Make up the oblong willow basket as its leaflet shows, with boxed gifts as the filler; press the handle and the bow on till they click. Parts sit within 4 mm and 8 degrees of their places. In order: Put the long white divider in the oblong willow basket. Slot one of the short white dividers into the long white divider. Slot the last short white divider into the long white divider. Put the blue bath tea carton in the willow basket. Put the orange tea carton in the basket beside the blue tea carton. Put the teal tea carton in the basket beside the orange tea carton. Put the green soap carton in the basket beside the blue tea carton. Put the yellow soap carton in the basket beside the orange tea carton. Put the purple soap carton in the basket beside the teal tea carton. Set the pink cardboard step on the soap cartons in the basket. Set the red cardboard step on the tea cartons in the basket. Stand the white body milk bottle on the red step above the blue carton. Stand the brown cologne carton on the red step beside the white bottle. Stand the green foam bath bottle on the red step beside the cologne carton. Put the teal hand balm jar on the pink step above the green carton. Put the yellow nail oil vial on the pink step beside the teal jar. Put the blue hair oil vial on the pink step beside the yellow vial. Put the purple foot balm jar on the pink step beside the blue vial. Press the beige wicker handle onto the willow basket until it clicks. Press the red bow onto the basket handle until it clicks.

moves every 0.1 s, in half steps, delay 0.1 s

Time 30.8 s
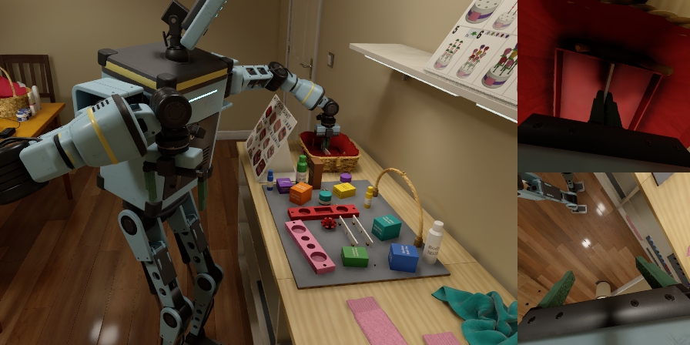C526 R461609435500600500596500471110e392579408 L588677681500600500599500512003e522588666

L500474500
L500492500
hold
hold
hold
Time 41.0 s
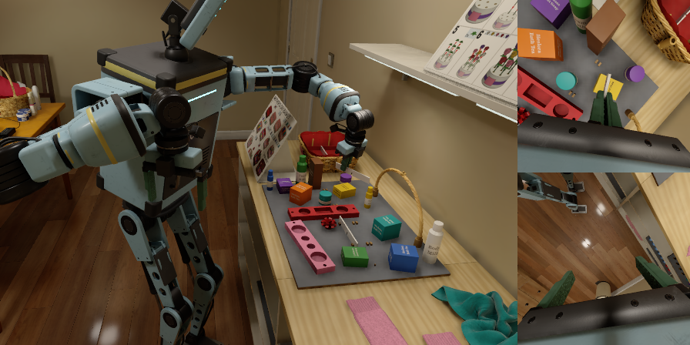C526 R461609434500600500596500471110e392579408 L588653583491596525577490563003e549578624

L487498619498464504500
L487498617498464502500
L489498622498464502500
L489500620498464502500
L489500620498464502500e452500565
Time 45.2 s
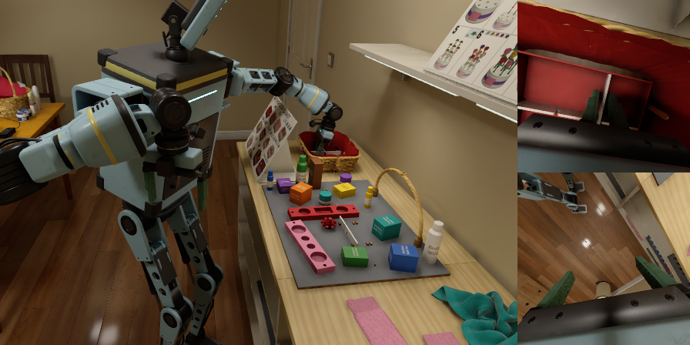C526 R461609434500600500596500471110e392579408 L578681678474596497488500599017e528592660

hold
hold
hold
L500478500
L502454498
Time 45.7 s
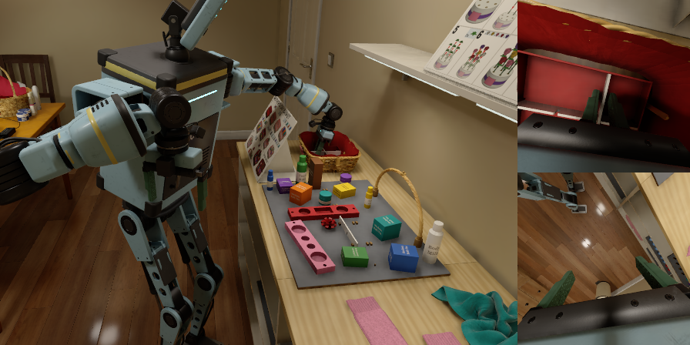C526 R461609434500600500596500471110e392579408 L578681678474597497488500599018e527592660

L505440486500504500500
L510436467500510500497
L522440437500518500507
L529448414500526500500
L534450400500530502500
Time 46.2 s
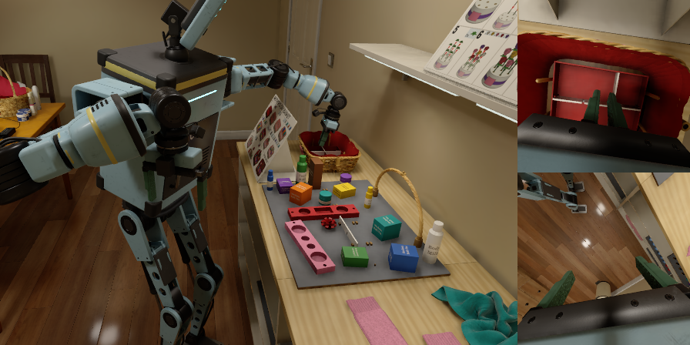C526 R461609435500600500596500471110e392579408 L582665668475597499498500600015e523585665

L534450396500530502500e534478468
L534462394500530500500
L533472390500532500500
L525488387500534502500
L519498383500534500500
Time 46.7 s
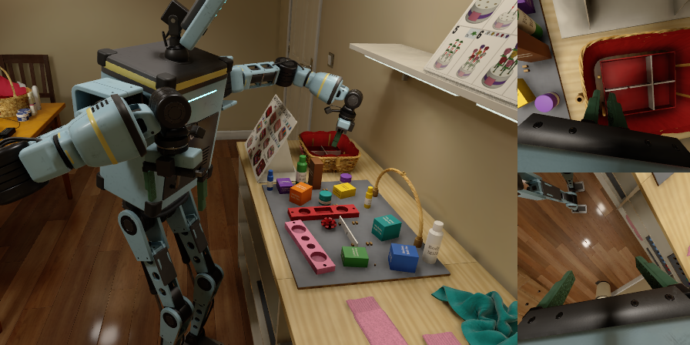C526 R461609434500600500596500471110e392579408 L591655639475597507527500596015e532581656

L507506382500532500500
L497508380500532500500e533494448
L491512383500532500500e531494446
L487514383498534500500e529498444
L487516383498532500500e530502436
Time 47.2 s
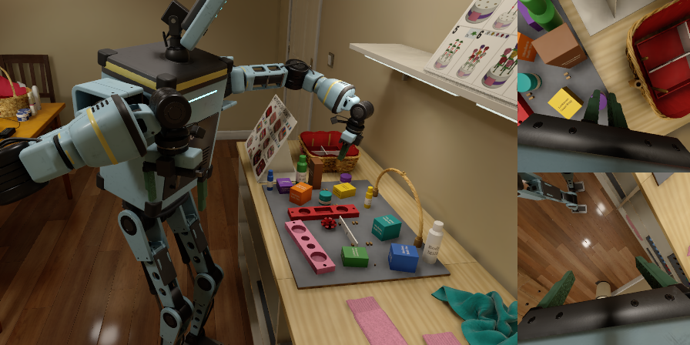C526 R461609434500600500596500471110e392579408 L591657607479597515555500583015e542580641

L485518383500532500500e530506428
L485518383500532500500e527508421
L485518383498534500500e525510415
L487514381498534500500e519510411
L487518383500532500500e516514405
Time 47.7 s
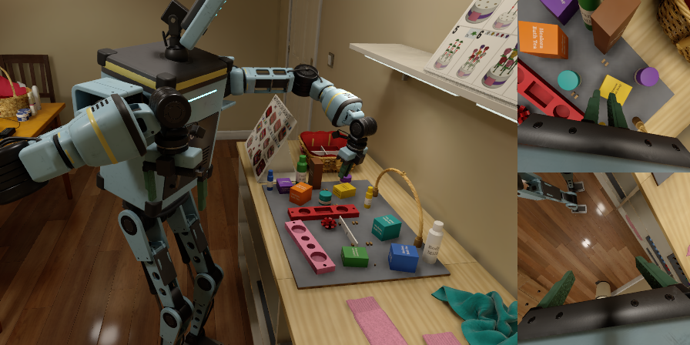C526 R461609434500600500596500471110e392579408 L588661575484597520579500562015e549581621

L487516383500532500500e510514400
L487516383500532500500e502518396
L487516381500532500500e494520393
L487516383498532500500e486522391
L487520387498532500500e476526390
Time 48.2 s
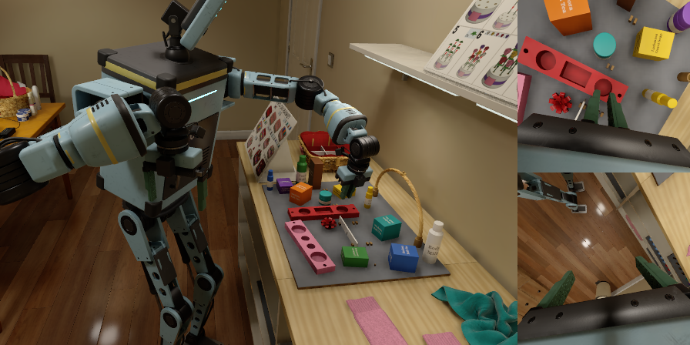C526 R461609434500600500596500471110e392579408 L584666543490596525593500536015e551586593

L490518397498528498500e470526398
L490526427500522498500
L495530458500512498500
L501518482
L500508496500502500500
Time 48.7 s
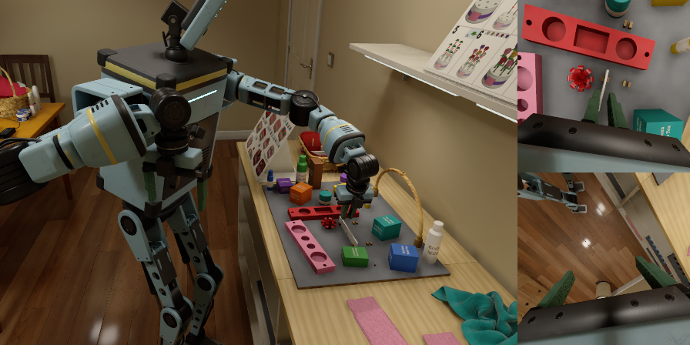C526 R461609434500600500596500471110e392579408 L582672523496597526599500517015e544593570

hold
hold
hold
hold
L500518500
L500534498
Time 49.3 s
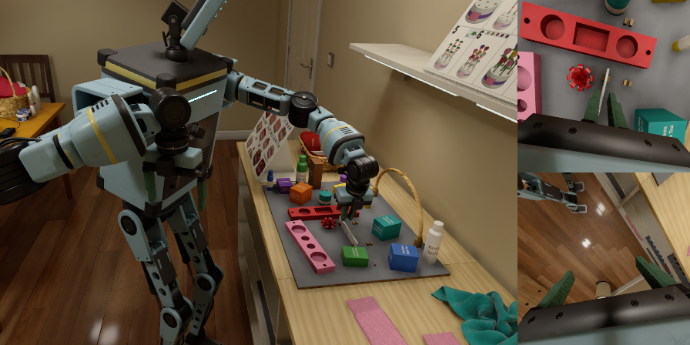C526 R461609434500600500596500471110e392579408 L582672523496597526599500516015e544594569

L500542498
L502536498
L500522500
hold
L500500500
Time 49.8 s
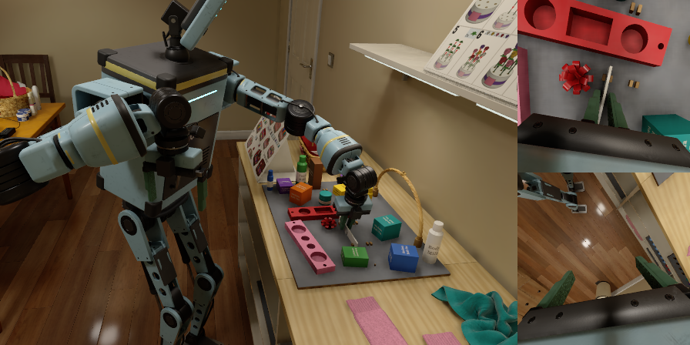C526 R461609434500600500596500471110e392579408 L582681522496596526599500516015e540600565

L500502500500500500485
hold
hold
L500498500
hold
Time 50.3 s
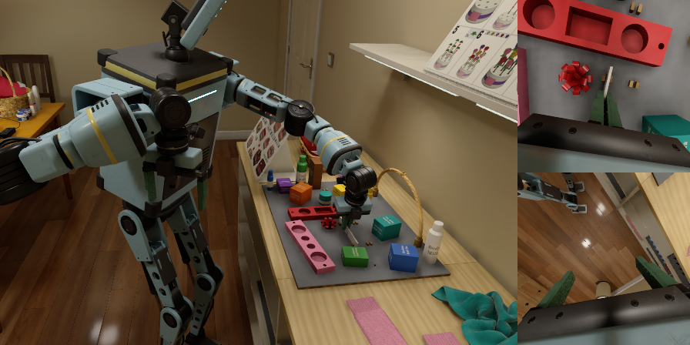C526 R461609434500600500596500471110e392579408 L582681523496597526599500516003e540600565

hold
hold
L500478500
L500454504
L501436516498494500500e528448540
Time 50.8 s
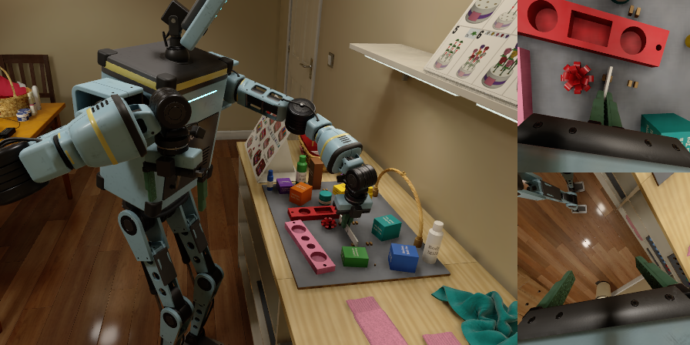C526 R461609434500600500596500471110e392579408 L582678523496596526599500516003e541599566

L500436536500488500500e531446556
L502440568500480500500e535448586
L500450596500470502500e536454610
L501450612500464502500e527456622
L499452616502464502500e515462621
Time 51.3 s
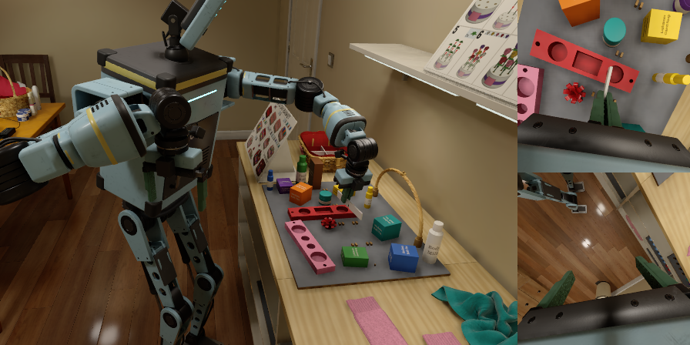C526 R461609434500600500596500471110e392579408 L582662539492597524594499534003e550585586

L501448618500464502500e503462620
L501450618500462502500
L503450618500462500500
L501456618502462502500
L501468618502462502500e470484600
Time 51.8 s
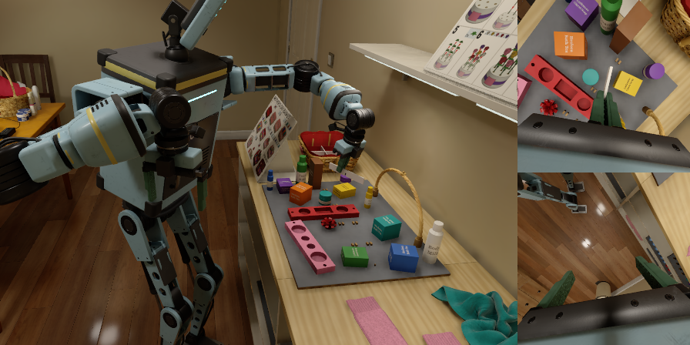C526 R461609434500600500596500471110e392579408 L582649571484597519577500564003e550576619

L501484622502462500500e466490594
L501494626500460500500
L503500624500460500500
L505504624500460500500
L503512622502462500500
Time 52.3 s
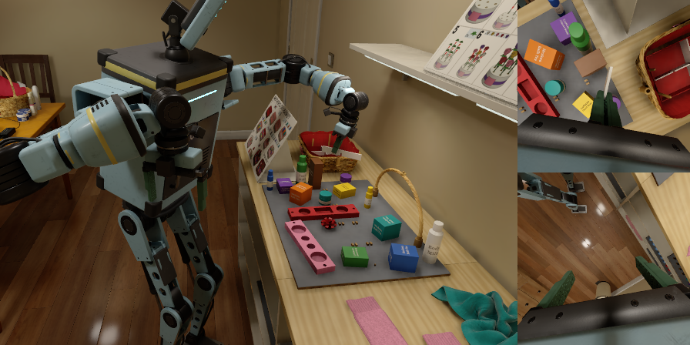C526 R461609434500600500596500471110e392579408 L582646604478597512549500587003e540575645

L503516624502462500500
L503520624500462500500
L503520622500462500500e463508542
L503522620500462500500
L503528612500464500500
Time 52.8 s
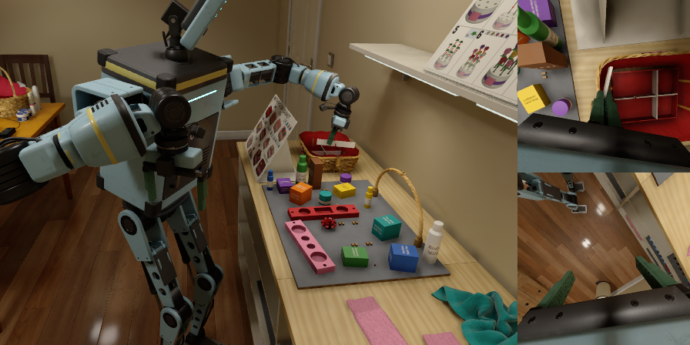C526 R461609434500600500596500471110e392579408 L583650638474597503514500599003e528579661

L502542602502468500500
L503564582502474500500
L502582560500480498500
L502580534500488498500
L501562514
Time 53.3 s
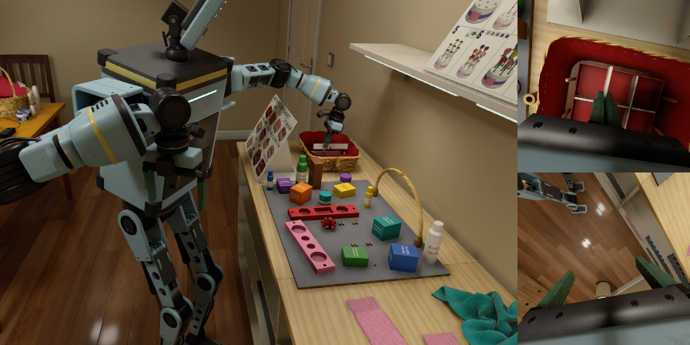C526 R461609434500600500596500471110e392579408 L583666660474596497489500599003e526584663

L500534502
hold
hold
L500500500
hold
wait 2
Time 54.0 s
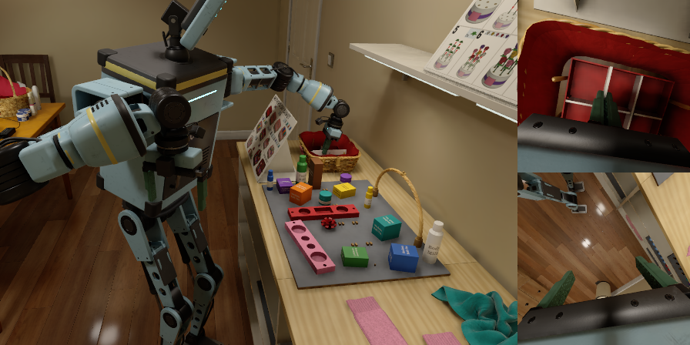C526 R461609434500600500596500471110e392579408 L583673661475597497489500599003e528587661

L500504498502500502500
L500510498
L500520498
L500528500e511506487
L502526500
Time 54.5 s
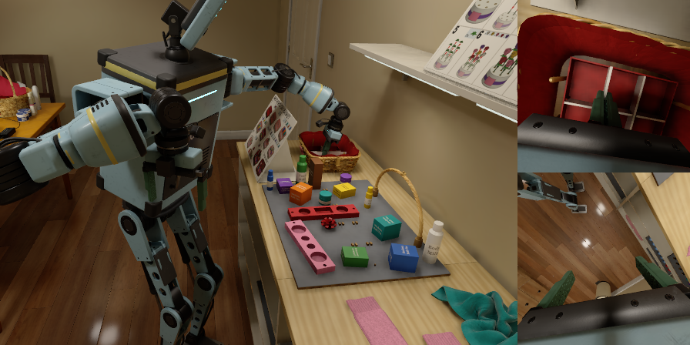C526 R461609434500600500596500471110e392579408 L583675661474596497488499599003e529588659

L502518500
L500512500
hold
hold
hold
L500508500
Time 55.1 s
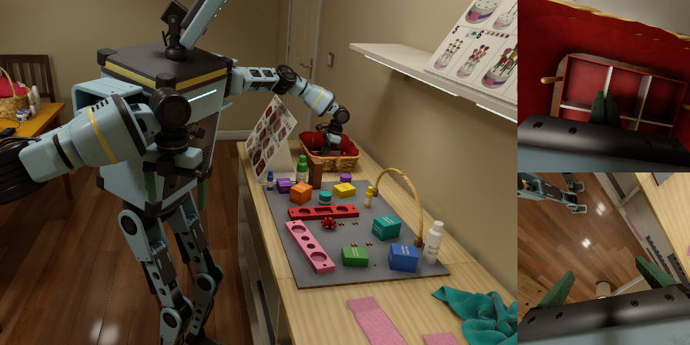C526 R461609434500600500596500471110e392579408 L583679661474596497489499599003e531589657

L500514500
L500512500
hold
hold
hold
L500500500500500500515
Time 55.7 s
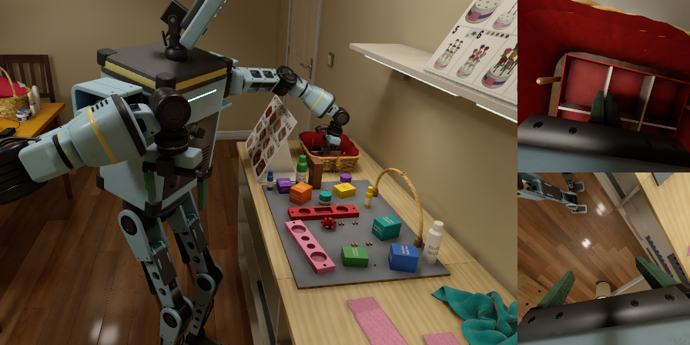C526 R461609434500600500596500471110e392579408 L583681661474597497489500599003e531590656

hold
hold
hold
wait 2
L500484500
L500464500
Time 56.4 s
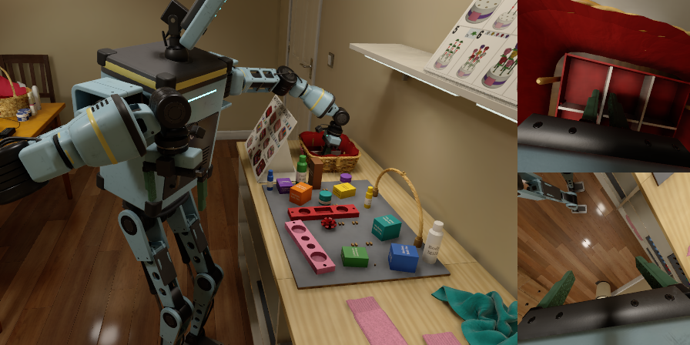C526 R461609434500600500596500471110e392579408 L583681661474597497489500599018e531590656

L500450500
L500442500
L500430500
L500416500500500500540
L500404500500500500540
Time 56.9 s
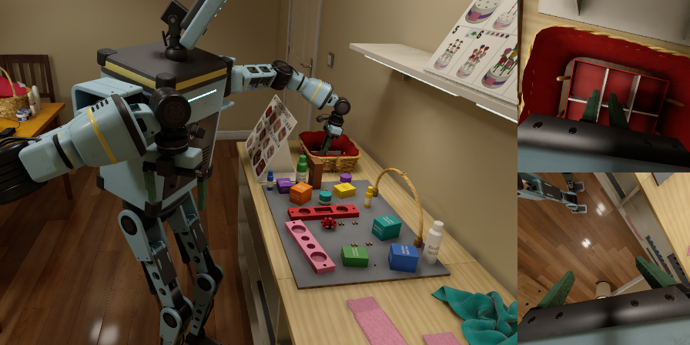C526 R461609434500600500596500471110e392579408 L583667661474597497489500599018e527585662

L500398502502500502540
L500396500502500502540
L500402500500500502540
L500424500500500502527
L500450500
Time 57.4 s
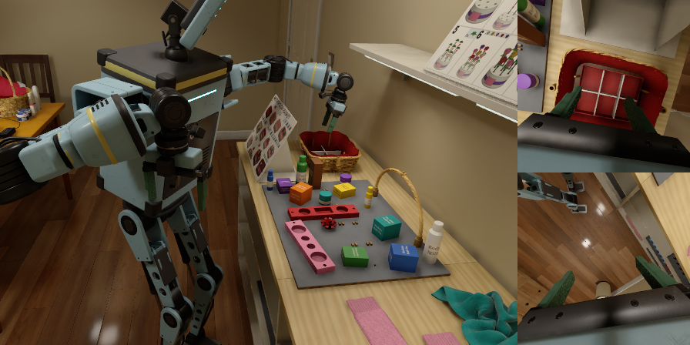C526 R461609434500600500596500471110e392579408 L583643661474597498489499599076e521580667

L500476500500500500500
L500492500
hold
hold
B501499499
B505495495
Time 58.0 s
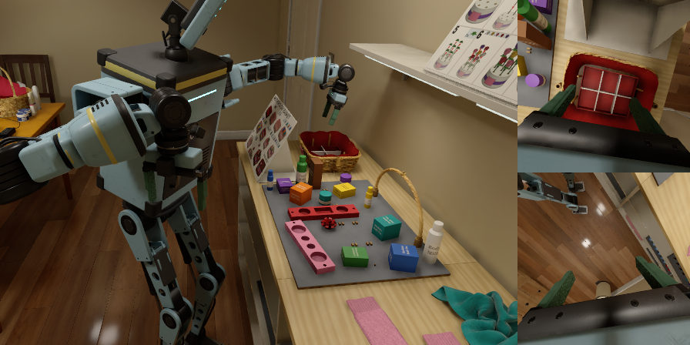C526 R461609434500600500596500471110e392579408 L583634661474597498488499599096e521579667

B511488490
B517482486
B522476482
B526472478
B529468475
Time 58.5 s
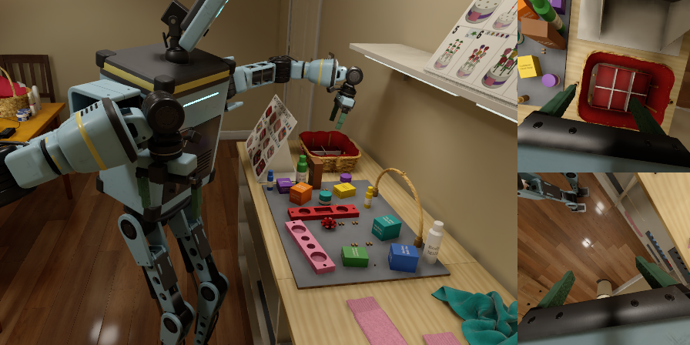C526 R460609426500600500595500468110e389579401 L589634649474597498492499600096e528579654

B531466472
B532464471
B532464471
B532464472
B531466473
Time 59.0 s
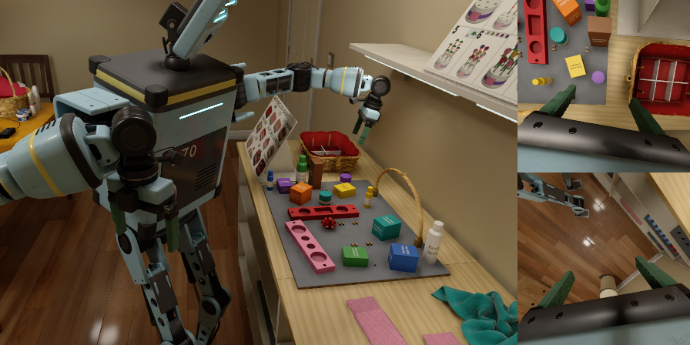C526 R453609400500600500591500459110e380579382 L604634609474597501502499600096e545579619

B528469475
B524474479
B520478483
B515484487
B510490491
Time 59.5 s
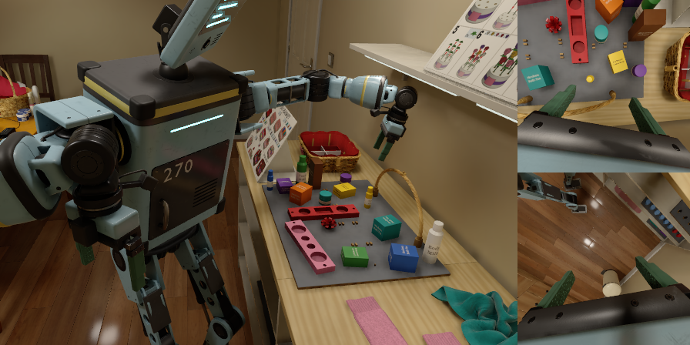C526 R444610376500600500587500450110e371579367 L615633568474596504512499599096e556579589

B505496496
hold
hold
hold
hold
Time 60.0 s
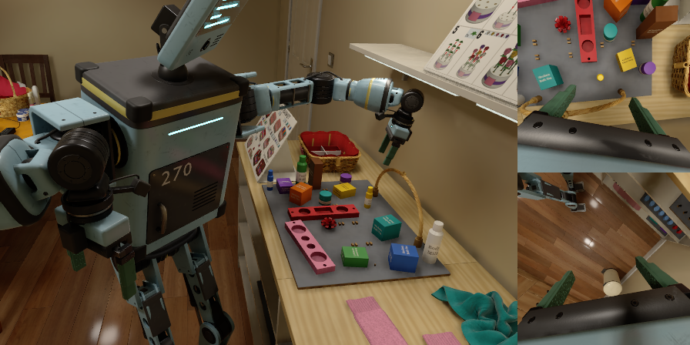C526 R443609373500600500586500449110e370579364 L617634562474597504513499599096e558579583

hold
hold
hold
L495500485500508500500
L487498464500520502500
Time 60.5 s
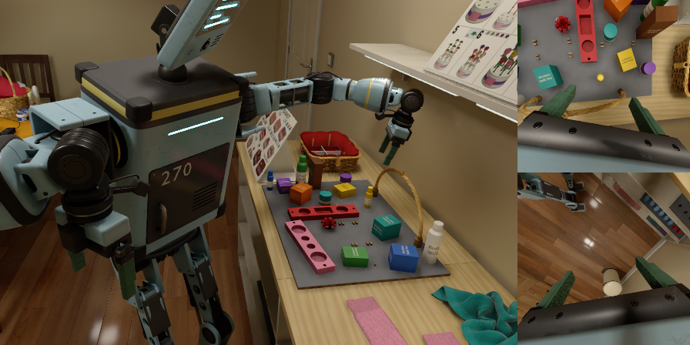C526 R443609372500600500586500449110e370579364 L617634562474597504513499599096e558579583

L480498437501534504500
L474502415501546506500
L469514402503554506500
L468528398503556506500
L468538398503556506500
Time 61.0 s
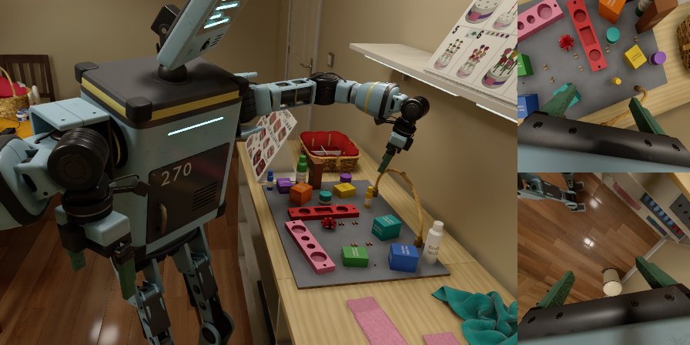C526 R443609372500600500586500449110e370579364 L611635544474596515546499589096e561578578

L468542396503558506500e531496439
L470542398503556506500e532496431
L476542397503556506500e532502421
L486544395505556505500e531508405
L500542394505556503500
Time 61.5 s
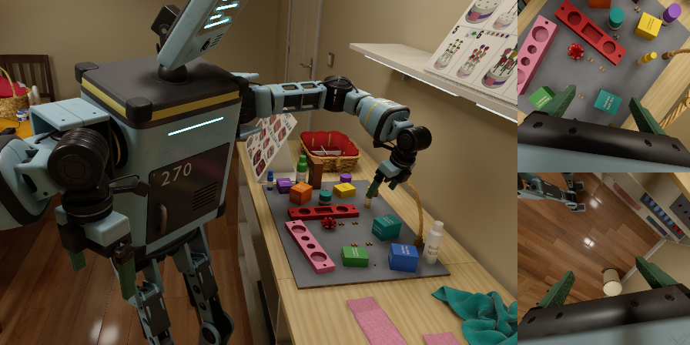C526 R443609372500600500586500449110e370579364 L603646516482594530585500552096e570578560

L519542395504556501500
L533546398504556501500
L543542406504552501500
L547538416504548499500
L537534438502536498500e491518420
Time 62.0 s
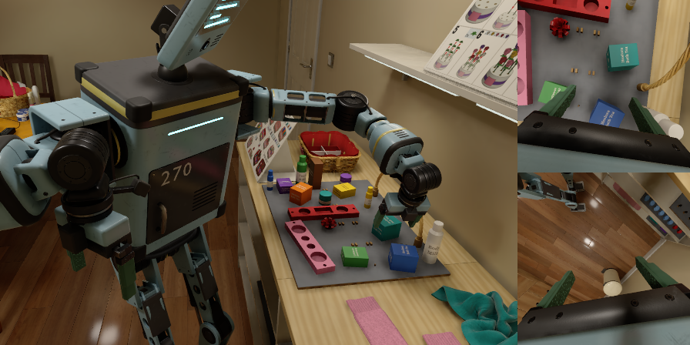C526 R443609372500600500586500449110e370579364 L609657488498591541600501503096e574584529

L523530463502522498500
L513516485500510498500
hold
hold
hold
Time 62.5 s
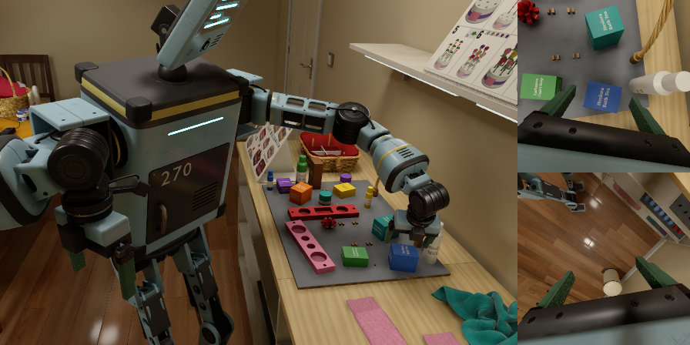C526 R443609372500600500586500449110e370579364 L615663479507591542599500484096e572587517

L500500500
hold
L500502500
L502510500
L502522500
L502534500
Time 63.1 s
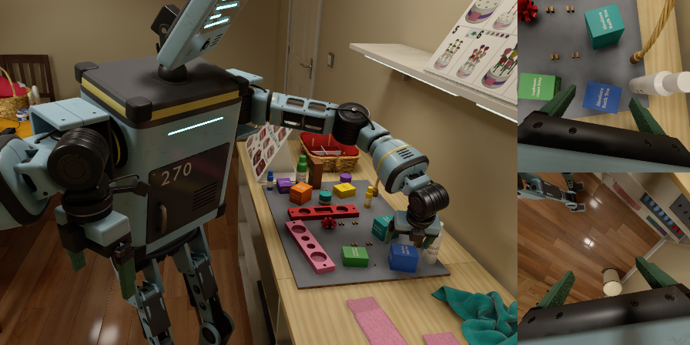C526 R443609372500600500586500449110e370579364 L615664479507591541599500484096e572588517

L500538500500500500485
L500536500
L500526500
L500514500
hold
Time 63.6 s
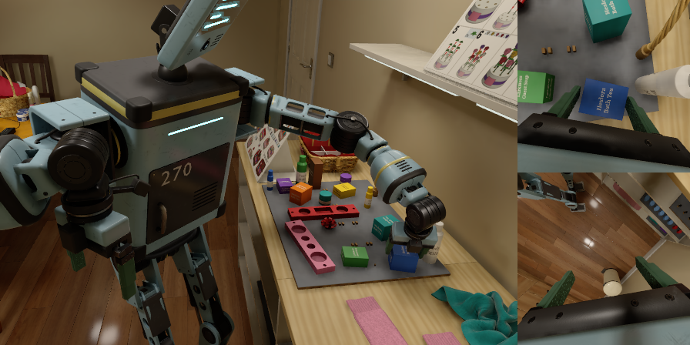C526 R443609372500600500586500449110e370579364 L615673479507591542599500484081e571593514

hold
L500500500500500500485
hold
hold
hold
hold
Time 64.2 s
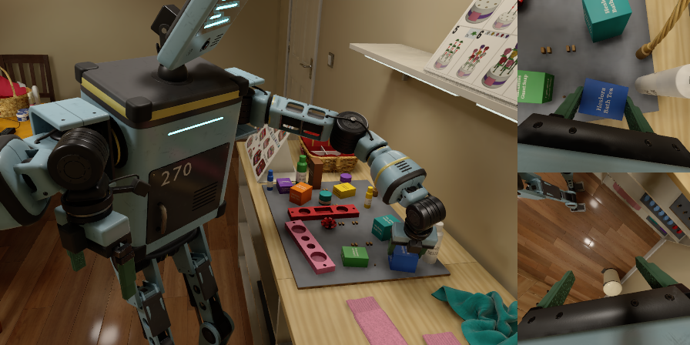C526 R443609372500600500586500449110e370579364 L615673479507591541599500484069e571594514

hold
L500480502
L500458508
L497438529
L492430552e516446572
L490424573
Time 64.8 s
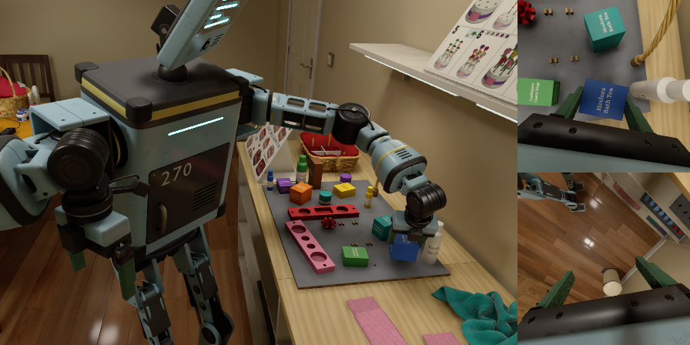C526 R443609372500600500586500449110e369579364 L615666481507591541599500484069e573589520

L488428584
L487440594
L487452600
L487458604
L485458605
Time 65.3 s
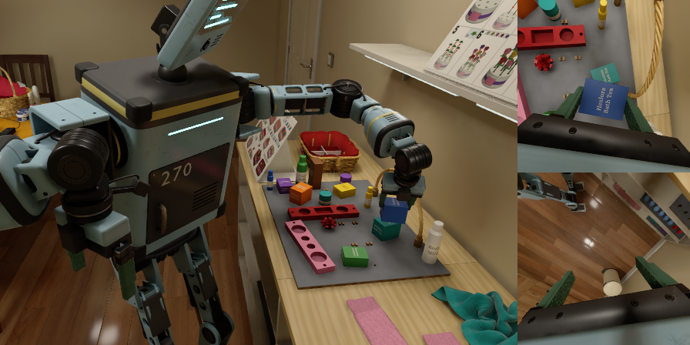C526 R443609372500600500586500449110e369579364 L611647507507591541599500484069e573578547

L485460603
L486462596502498500500
L490470575
L493480550
L499490525
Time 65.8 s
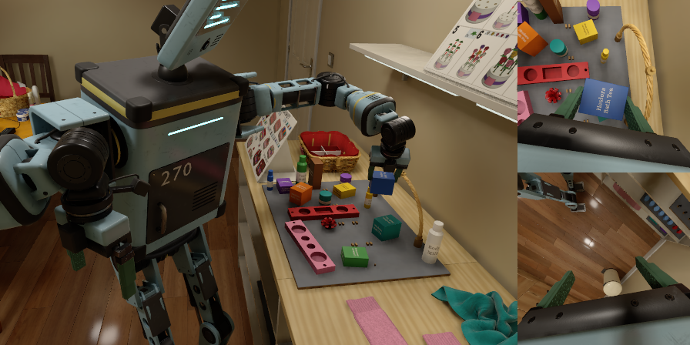C526 R443609372500600500586500449110e369579364 L608638530507591541599499484069e565577572

hold
L500500500
hold
hold
B496504504
B491510510
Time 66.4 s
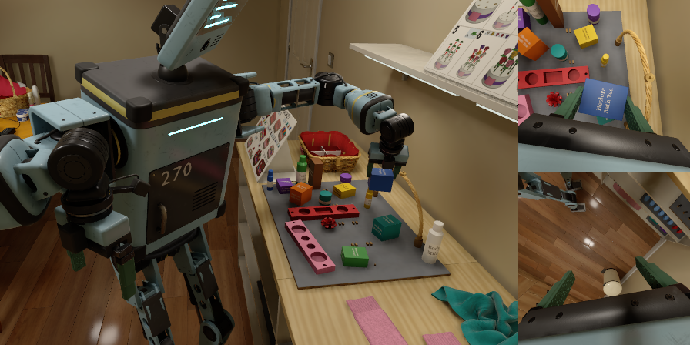C526 R443609372500600500586500449110e370579364 L607637533507591542599500485069e563577575

B484516517
B478522522
B472527527
B469530531
B467532534
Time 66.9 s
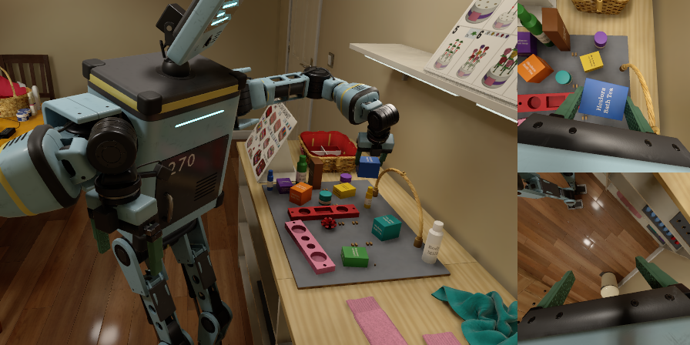C526 R450609385500600500589500454110e377579373 L603637557504591542600500491069e556577596

B466533535
B467532535
B469530533
B472527529
B476523524
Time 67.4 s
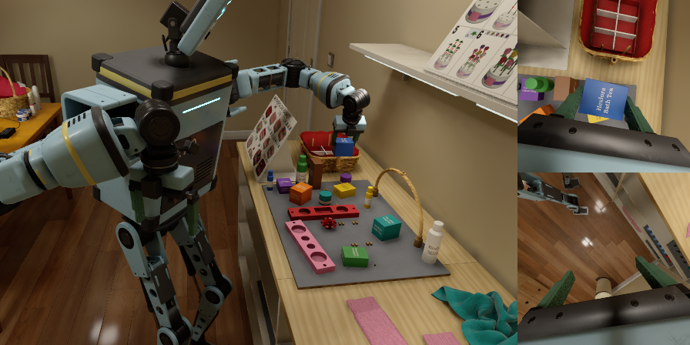C526 R460609412500600500594500466110e390579389 L590638602498591542600500504069e538577634

L500498496 B482518518
B489511512
B495505505
hold
hold
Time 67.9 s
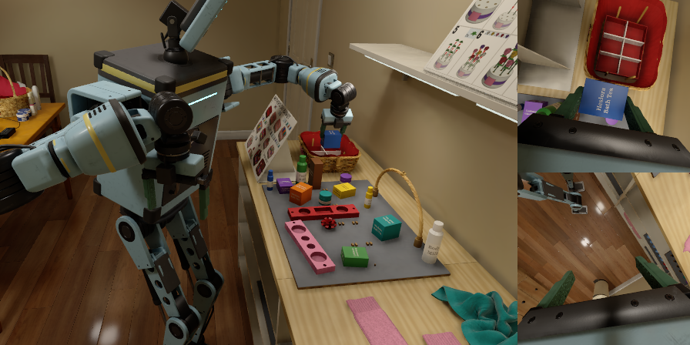C526 R463609425500600500596500472110e395579398 L581637623496591542599500510069e528577651

hold
hold
hold
hold
hold
